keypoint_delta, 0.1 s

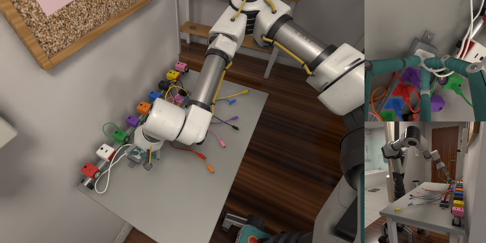R -177 601 345, -41 88 22, -77 -47 43, 3, tips 0 -14 199, 4 2 199, -4 2 199. Base. Camera 681, -3 79 62, 100 4 0

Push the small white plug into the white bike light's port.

R482437499514505494520512490t500509497i488494495m511494495 B500500500
